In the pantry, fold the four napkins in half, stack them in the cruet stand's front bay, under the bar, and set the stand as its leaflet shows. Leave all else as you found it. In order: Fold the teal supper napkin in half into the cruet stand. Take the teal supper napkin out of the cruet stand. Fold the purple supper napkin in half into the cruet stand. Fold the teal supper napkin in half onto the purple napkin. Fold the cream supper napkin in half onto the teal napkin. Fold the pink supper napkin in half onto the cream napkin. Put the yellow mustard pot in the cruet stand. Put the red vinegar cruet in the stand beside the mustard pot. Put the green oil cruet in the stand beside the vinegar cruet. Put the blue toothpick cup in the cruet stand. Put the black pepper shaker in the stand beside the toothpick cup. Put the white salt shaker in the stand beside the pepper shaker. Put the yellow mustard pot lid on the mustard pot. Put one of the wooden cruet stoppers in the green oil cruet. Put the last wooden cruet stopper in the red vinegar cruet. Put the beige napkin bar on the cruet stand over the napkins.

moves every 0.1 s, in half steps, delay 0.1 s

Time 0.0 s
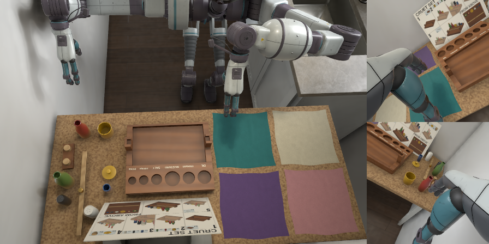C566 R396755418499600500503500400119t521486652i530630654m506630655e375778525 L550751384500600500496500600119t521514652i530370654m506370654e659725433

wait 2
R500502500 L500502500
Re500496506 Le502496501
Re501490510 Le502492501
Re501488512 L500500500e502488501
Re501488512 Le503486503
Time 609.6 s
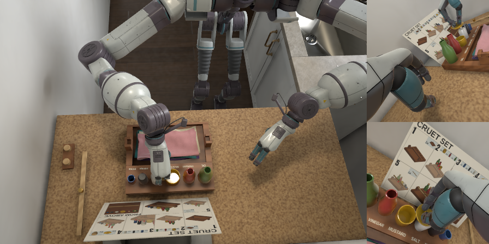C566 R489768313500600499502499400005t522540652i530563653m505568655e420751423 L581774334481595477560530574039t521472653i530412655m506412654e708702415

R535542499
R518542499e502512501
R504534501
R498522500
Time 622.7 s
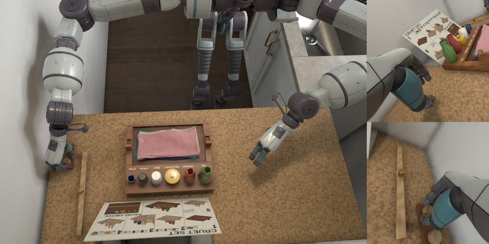C566 R384796332500600499454499411018t521537653i530575655m506576655e396734470 L581774334481595477560530574039t521472653i530412655m506412654e708703415

R500486500
R500480500
R500478500
R500478500
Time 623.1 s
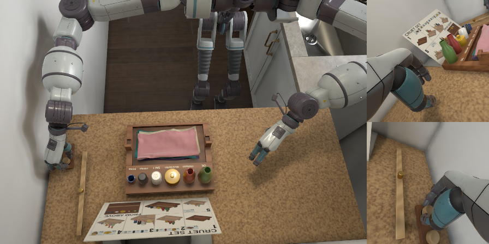C566 R384793332500600499454499411018t521537653i530575655m506576655e396733470 L581774334481595477560530574039t521472653i530412655m506412654e708702415

R500478500
R500480498
R500488500
R500496500
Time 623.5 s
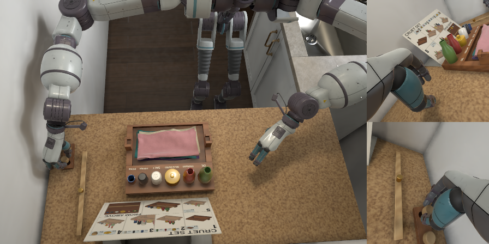C566 R384789331500600499454499411018t521537653i530575655m506576655e396732470 L581774334481595477560530574039t521472653i530412655m506412654e708702415

hold
hold
R502492500500498500500
R506480499
R514464499500496500500
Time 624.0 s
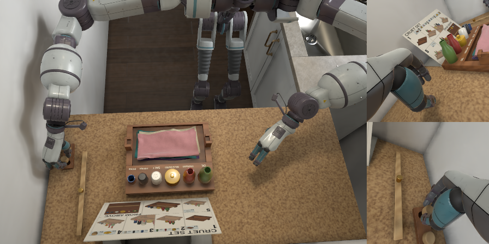C566 R384788331500600499454499411018t521537653i530575655m506576655e396732470 L581774334481595477560530574039t521472653i530412655m506412654e708703415

R522454498500494500500
R534440496500492502500e500486492
R548432492500492502500e501490489
R562434491500490500500
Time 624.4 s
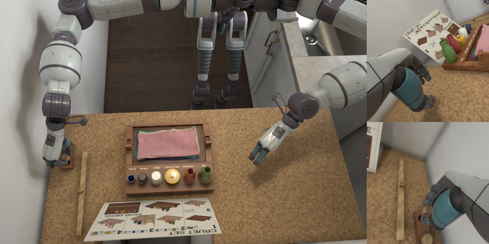C566 R390778331499600499458499409018t521537653i530575655m506576655e396730469 L581774334481595477560530574039t521472653i530412655m506412654e708702415

R572446490500488500500
R578454491500488500500
R580460490502488500500
R582466490502490500500
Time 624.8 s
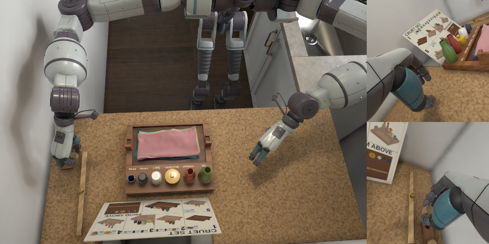C566 R405767329499600498465498406018t521537653i530575655m506576655e397731465 L581774334481595477560530574039t521472653i530412655m506412654e708702415

R584468489500490498500
R586472491500490498500
R586474491502490500500
R588478490502490500500
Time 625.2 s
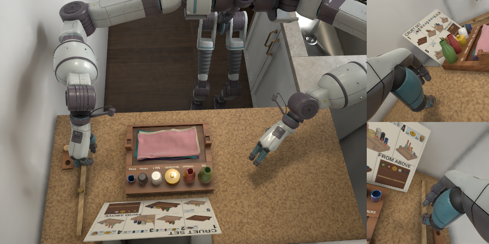C566 R423760326500600498472498404018t521537653i530575655m506576655e400735458 L581774334481595477560530574039t521472653i530412655m506412654e708702415

R588482490500490500500
R590484490500488500500
R590484490500488500500t501518495m500493497e519514454
R588486490500490500500e521510451
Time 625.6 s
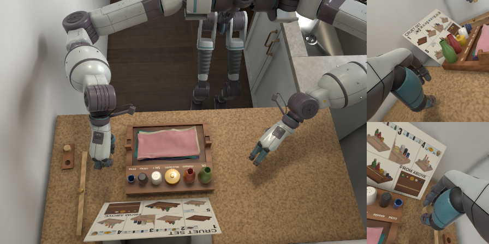C566 R442756324499600499480499402018t521537653i530575655m506576655e403739448 L581774334481595477560530574039t521472653i530412655m506412654e708702415

R588488490500490500500e523512451
R590490490502490500500e526516448
R590488490501490498500
R590492490500490498500
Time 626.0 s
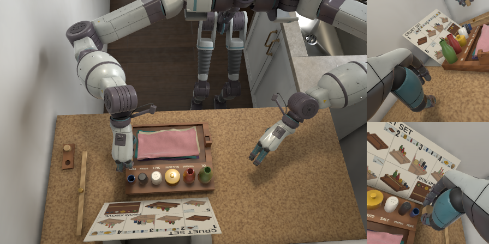C566 R460754321500600499487499401018t521537653i530575655m506575654e409741438 L581774334481595477560530574039t521472653i530412655m506412654e708702415

R590492490500490500500
R590492490500490500500
R591494491500490500500
R591496491500492500500
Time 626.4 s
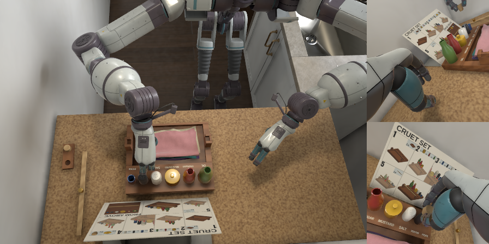C566 R479752319500600499494499400018t521537653i530575655m506575654e416745426 L581774334481595477560530574039t521472653i530412655m506412654e708702415

R589496492500494500500e540506447
R591498491500494500500e542504446
R591498493500494500500e544506447
R591502493500494500500e547510449
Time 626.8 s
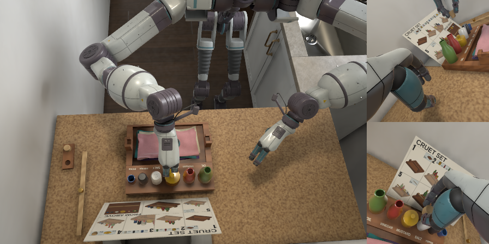C566 R498752317500600499499499400018t521537653i530575655m506575654e425746414 L581774334481595477560530574039t521472653i530412655m506412654e708702415

R589504494500496500500e549508450
R589508494500496500500
R587510494
R572518498500498500500
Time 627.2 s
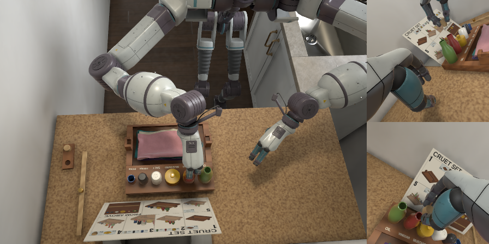C566 R517753315500600499502499400018t521537653i530575655m506575654e436748404 L581774334481595477560530574039t521472653i530412655m506412654e708702415

R549522500
R529524501
R515520500
R506512500
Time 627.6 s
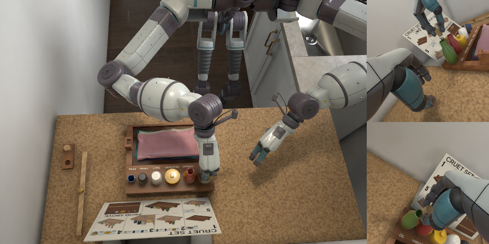C566 R527757315499600499503499400018t521537653i530575655m506575654e441751401 L581774334481595477560530574039t521472653i530412655m506412654e708702415

hold
hold
R500500500
hold
R501504498
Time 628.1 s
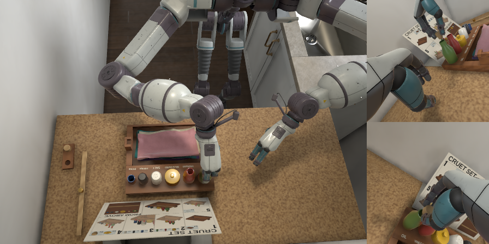C566 R528758315500600499503499400018t521537653i530575655m506575654e441752401 L581774334481595477560530574039t521472653i530412655m506412654e708702415

R505508495
R505510497
R501508498
R500508500
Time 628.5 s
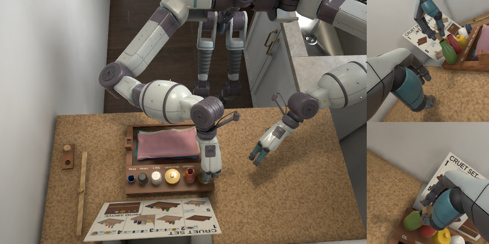C566 R528760315500600499503499400018t521537653i530575655m506575654e441752401 L581774334481595477560530574039t521472653i530412655m506412654e708702415

R498508500
R500508500
R500508500
R500508500
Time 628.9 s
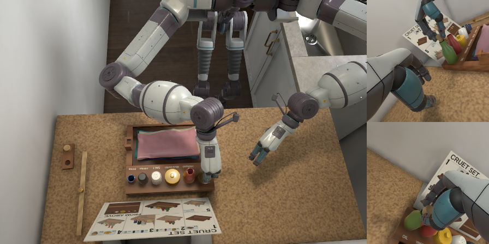C566 R528762314500600499503499400018t521537653i530575655m506575654e441753401 L581774334481595477560530574039t521472653i530412655m506412654e708702415

R500508500
R500508500
R500508500m501492496
R500506500
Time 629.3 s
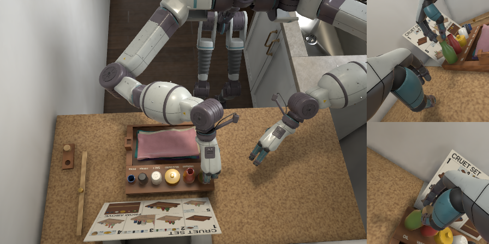C566 R528763314500600499503499400018t521537653i530575655m506575654e441754402 L581774334481595477560530574039t521472653i530412655m506412654e708702415

R500506500
R500506500
R500506500e494496501
R500506500
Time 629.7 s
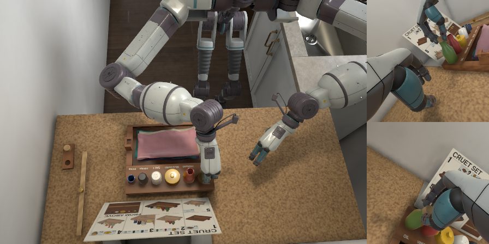C566 R528765314500600499503499400018t521537653i530575655m506575654e440754402 L581774334481595477560530574039t521472653i530412655m506412654e708702415

R500506500
hold
hold
hold
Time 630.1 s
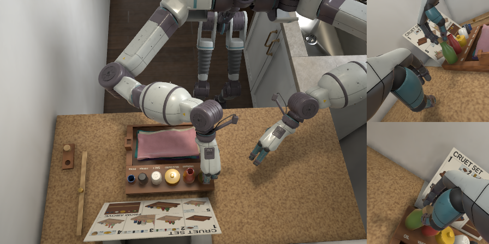C566 R528765314500600499503499400018t521537653i530575655m506575654e440754402 L581774334481595477560530574039t521472653i530412655m506412654e708703415

R500506500
hold
R500508500
hold
R500510500
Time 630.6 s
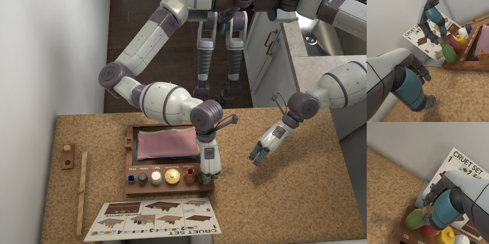C566 R528765314500600499503499400018t521537653i530575655m506575654e440754402 L581774334481595477560530574039t521472653i530412655m506412654e708703415

R500512500
hold
R500514500
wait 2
R500510500
R500506500
R500502500
R500500500
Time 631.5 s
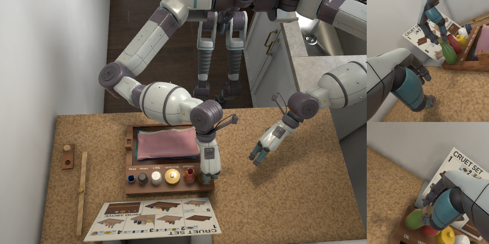C566 R528765314500600499503499400018t521537653i530575655m506575654e440754402 L581774334481595477560530574039t521472653i530412655m506412654e708703415

R500498500
R500496500
R500496500
R500496500
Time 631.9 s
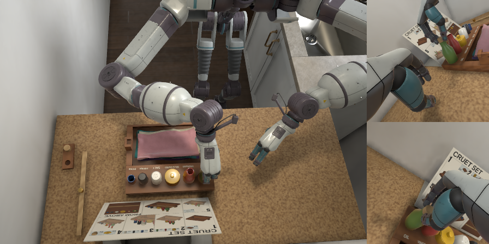C566 R528765314500600499503499400018t521537653i530575655m506575654e440754402 L581774334481595477560530574039t521472653i530412655m506412654e708703415

hold
hold
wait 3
R500496500t504527491i499482493m500490496
R500490500t504531489i499479492m500489495
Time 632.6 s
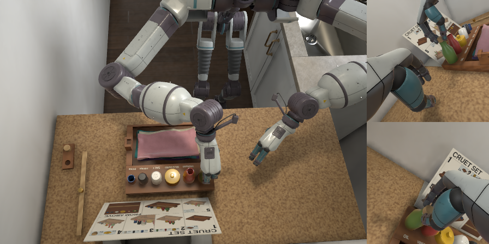C566 R528764314500600499503499400018t521537653i530575655m506575654e440754402 L581774334481595477560530574039t521472653i530412655m506412654e708703415

R500486500t504532489
R500484500
R500486500
R500488500t503525492i500483494m501491497
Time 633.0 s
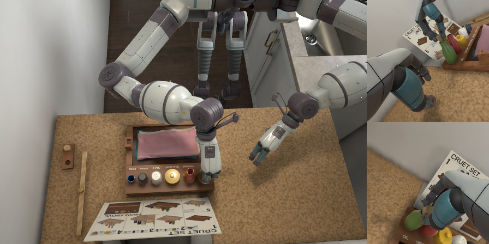C566 R528761314500600499503499400017t521538653i529575655m505575653e441753401 L581774334481595477560530574039t521472653i530412655m506412654e708703415

R500494500t503522493i500485495m501492497
hold
R500500500
hold
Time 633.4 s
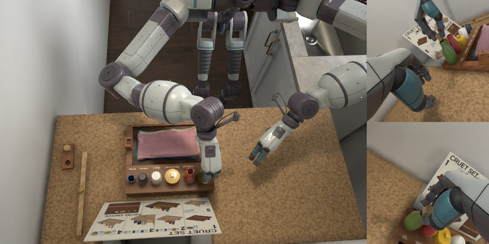C566 R528760314500600499503499400017t521537653i530575655m505575654e441752401 L581774334481595477560530574039t521472653i530412655m506412654e708703415

hold
R500504500
R500508500
R500512500
R500512500
R500510500
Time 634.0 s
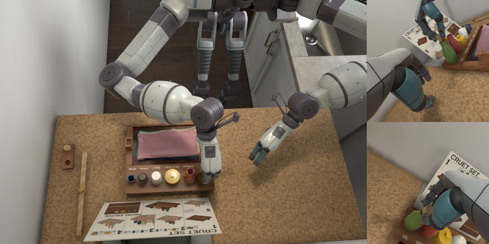C566 R528762314500600499503499400017t521537653i530575655m505575654e441753401 L581774334481595477560530574039t521472653i530412655m506412654e708703415

R500510500
R500510500
R500512500
R500510500
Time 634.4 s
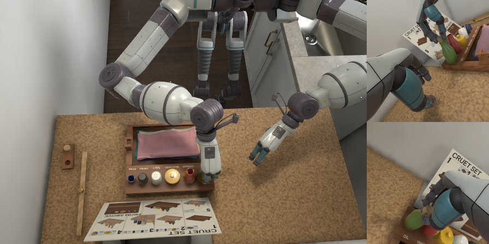C566 R528764314500600499503499400017t521537653i530575655m505575654e441754402 L581774334481595477560530574039t521472653i530412655m506412654e708703415

R500508500
R500506500
R500508500
R500510500t502525492i499482493m501491496
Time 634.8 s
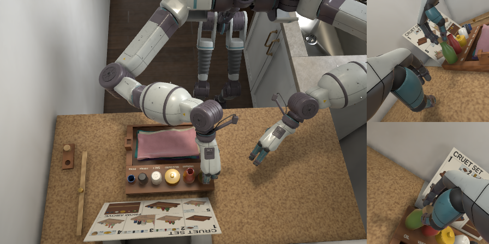C566 R528765314500600499503499400017t521537653i530575655m505575654e440755402 L581774334481595477560530574039t521472653i530412655m506412654e708703415

R500514500t503528490i499480492m501490495
R500516500t503531488i499478491m501489495
R500518500
R500520500t503531489
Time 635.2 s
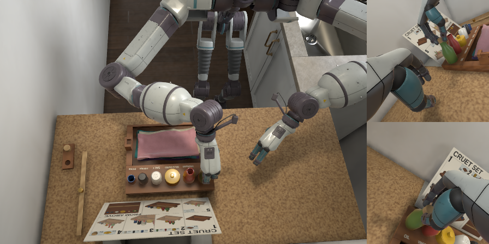C566 R528766315500600498503498400016t521538653i531574654m506575654e440755402 L581774334481595476560530574039t521472653i530412655m506412654e708703415

R500524500
R500526498
R500528498502500500500t504531488i498480492m501490496
R500532498
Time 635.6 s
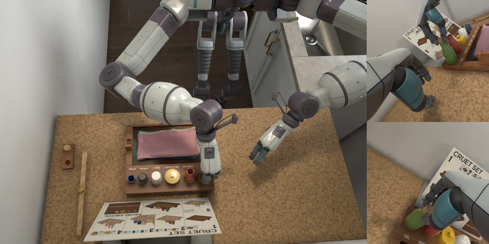C566 R528766315500600498503498400016t521538653i532574654m505575653e440755403 L581774334481595476560530574039t521472653i530412655m506412654e708703415

R500534498
R499504496
R499502496
hold
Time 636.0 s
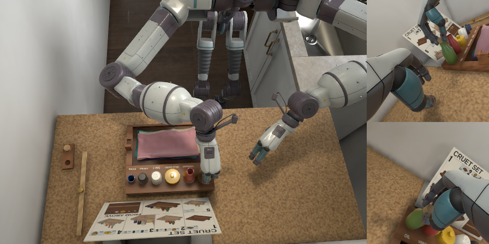C566 R528766314500600499503499400016t521539652i532574654m505576654e441756402 L581774334481595477560530574039t521472653i530412655m506412654e708703415

R500504500500500500500 L500500500
hold
hold
R500502500
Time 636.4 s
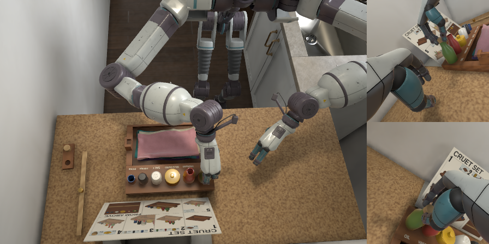C566 R528766315500600498503498400016t521539652i532574654m505576654e441756402 L581774334481595476560530574039t521472653i530412655m506412654e708703415

R500500500
R500498500
R500496500
R500496500t503524492i498484494m501491497
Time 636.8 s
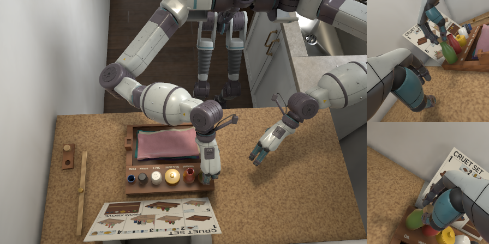C566 R528765315500600499503499400016t521539652i532574654m505576654e441755402 L581774334481595477560530574039t521472653i530412655m506412654e708703415

R500496500t503521494i498486495m501492498
hold
Rm501492497
hold
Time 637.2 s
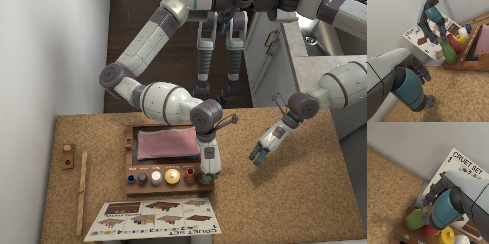C566 R528765315500600499503499400016t521538653i532574654m505576654e441755402 L581774334481595477560530574039t521472653i530412655m506412654e708703415

hold
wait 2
R500504500
hold
R500506500
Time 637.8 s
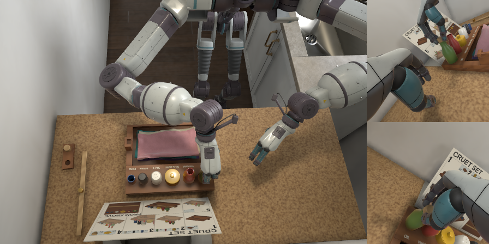C566 R528765315500600499503499400016t521538653i532574654m506576654e441755402 L581774334481595477560530574039t521472653i530412655m506412654e708703415

hold
hold
Rt503525491i498484494m501491496
Rt503522493i498486495m501492497
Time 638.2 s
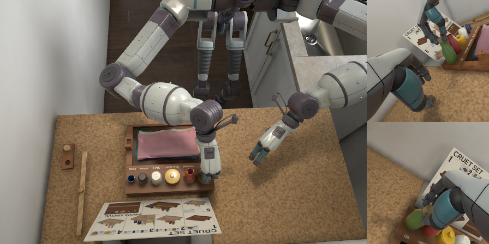C566 R528765315500600498503498400016t521538653i531574654m506576654e441755402 L581774334481595477560530574039t521472653i530412655m506412654e708703415

Rt503523492i498485495m501491497
Rt501512497i499492498m500496499
Rt500499500i500499500m500499500
Ri500500499m500501500
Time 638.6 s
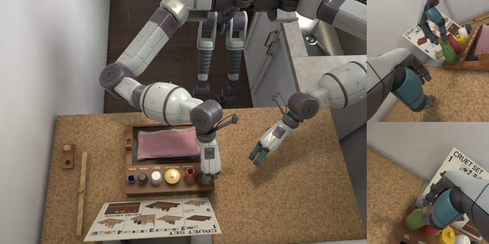C566 R528765315500600498503498400018t521538653i531575655m505577654e441755402 L581774334481595477560530574039t521472653i530412655m506412654e708703415

Ri500501500
Rt500500499i500501500m500501500
Rt500499500i500501500
Rt500496500i500505500m500505500
Rt501491500i499512499m501509499
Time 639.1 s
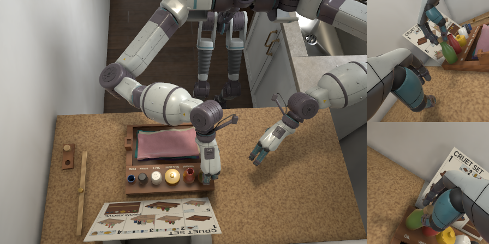C566 R528766315500600499503499400023t521535653i532577655m505579655e441756402 L581774334481595477560530574039t521472653i530412655m506412654e708703415

Rt501489500i499514499m501512499
Rt500493500i499509500m500508500
hold
hold
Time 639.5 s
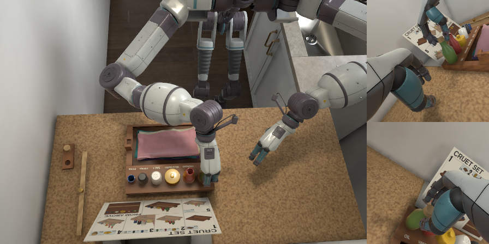C566 R528766315500600499503499400044t521526653i530590655m505591654e441756402 L581774334481595477560530574039t521472653i530412655m506412654e708703415

hold
Rt500501500
hold
Ri499500500
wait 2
R500490500
R500478500
R498462500
R492450502
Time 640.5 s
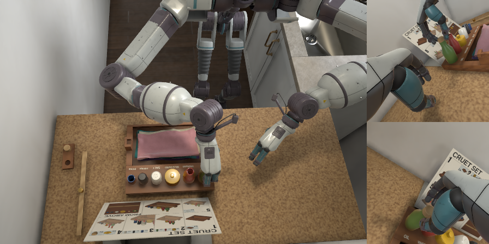C566 R528763314500600498503498400044t521526653i529590655m505591654e441754401 L581774334481595477560530574039t521472653i530412655m506412654e708703415

R469444508
R441450513e462470522
R418468517e444476541
R405484518e439484553
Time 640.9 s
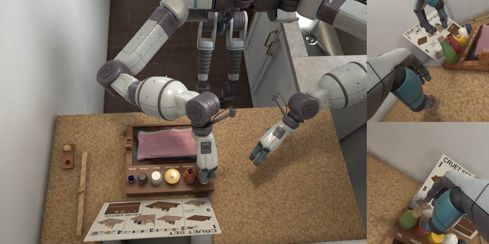C566 R520752316500600498502498400044t521526653i529590655m505591654e434748405 L581774334481595477560530574039t521472653i530412655m506412654e708703415

R403496516502502500500e441492558
R403502516502504500500e442492562
R405506516500508500500e444492564
R403506516500510500500e446490565
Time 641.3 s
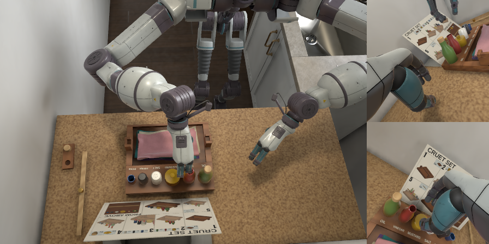C566 R500751320500600499501499400044t521526653i529590655m505591654e422747419 L581774334481595477560530574039t521472653i530412655m506412654e708703415

R404506518500510500500e452488564
R403506516500510500500e453486566
R403508516500512502500e457484565
R405510516502512500500e460482564
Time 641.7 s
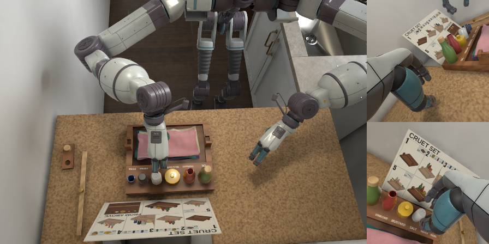C566 R479753324500600499493499400044t521526653i529590655m505591654e412744432 L581774334481595477560530574039t521472653i530412655m506412654e708703415

R405510518502512500500
R405512518500512500500
R404510518500512500500
R404510518500512500500
